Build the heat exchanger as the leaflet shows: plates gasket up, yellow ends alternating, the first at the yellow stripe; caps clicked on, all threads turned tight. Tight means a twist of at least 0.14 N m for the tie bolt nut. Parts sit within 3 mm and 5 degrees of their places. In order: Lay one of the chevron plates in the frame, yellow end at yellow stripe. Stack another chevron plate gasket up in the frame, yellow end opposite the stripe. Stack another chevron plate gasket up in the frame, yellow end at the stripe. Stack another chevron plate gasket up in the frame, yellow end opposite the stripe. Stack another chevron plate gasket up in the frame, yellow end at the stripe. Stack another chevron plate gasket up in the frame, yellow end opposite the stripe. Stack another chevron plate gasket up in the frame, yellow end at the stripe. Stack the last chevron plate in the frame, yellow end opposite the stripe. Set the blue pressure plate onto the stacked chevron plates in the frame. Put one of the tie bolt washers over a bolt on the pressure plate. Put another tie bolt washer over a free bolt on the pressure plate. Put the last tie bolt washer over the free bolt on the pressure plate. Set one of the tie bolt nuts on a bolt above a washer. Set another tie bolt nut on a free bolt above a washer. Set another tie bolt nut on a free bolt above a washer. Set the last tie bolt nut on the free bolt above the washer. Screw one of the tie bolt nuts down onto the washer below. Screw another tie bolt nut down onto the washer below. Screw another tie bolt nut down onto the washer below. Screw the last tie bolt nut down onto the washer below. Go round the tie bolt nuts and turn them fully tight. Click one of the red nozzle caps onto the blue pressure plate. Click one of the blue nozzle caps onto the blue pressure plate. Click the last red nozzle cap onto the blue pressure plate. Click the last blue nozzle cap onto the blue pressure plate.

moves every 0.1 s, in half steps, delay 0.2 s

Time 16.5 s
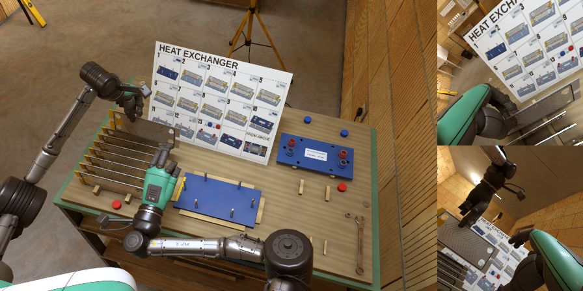C554 R473685367522547586511412545090t515494624i524600625m506599625r490540566l479539560e541666299 L452682399495598479475479405000t515459624i526448625m505447624r490459557l478459552e398671331

L568494431468500507500i493517491r500499499e545472508
L555496442472500506500e531468507
L539498459481500504500e519472506
L523498476489500502500e507482504
hold
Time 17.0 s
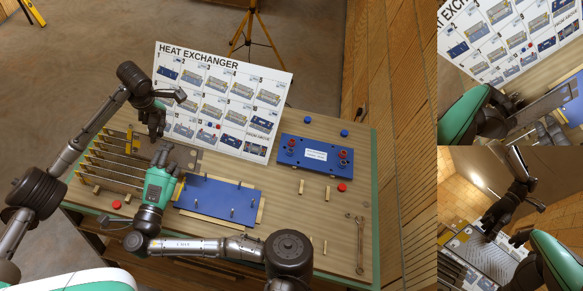C554 R473685367522547586511412545090t515494624i524600625m506599625r490540566l479539560e541665298 L467681382488589456478455414000t514459624i524448625m504447624r490458556l478458551e408665333

hold
hold
R500500500 Li495519490r500499500
R498500508497502503500
R497502516497502505500
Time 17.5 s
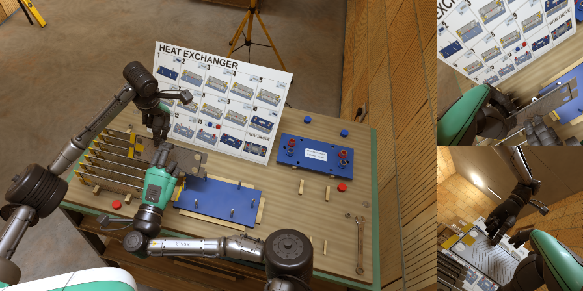C554 R473685367522547586511412545090t515494624i524600625m506599625r490540566l479539560e541666299 L468681381488588455478453414000t514459624i524448625m504447624r490458556l478458551e409664334

R496506528497502505500
R497510534497502505500t500503500i500497500m500497500
R501512533497502505500t500505500i500495500m500495500
R503510525t500505500i500495500
R501506515t500505500i500495500m501495500
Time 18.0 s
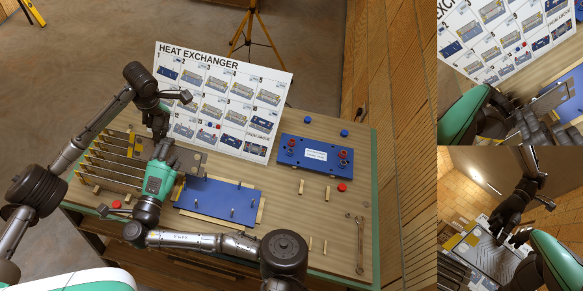C554 R472687374522550584516414548084t515497624i524596625m506596625r490540566l479539560e539668299 L468681381488588455478453414000t514459623i522447625m504447624r490457556l478458551e409664334

R501502506t500505500i500495500m501495500
Rt500505500i500495500m500495500
Rt500504500i500495500m500495500
Rt500499500i500499500m500495500
Rm500495500
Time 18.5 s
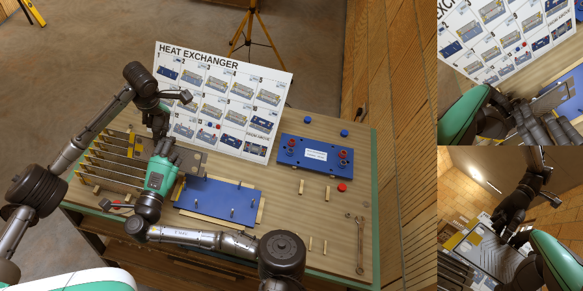C554 R473688377521551583517414548071t515503624i524590625m506589625r490540566l479539560e538668299 L468681381488588455478453414000t514459623i522447625m504447624r490457556l478458551e409664334

Rt500505500i500498500m500499500
Rt500509500i499496500r500500497l501500497
hold
Rm500498499r500500497
Ri500496500m500497499r500500497l500500498
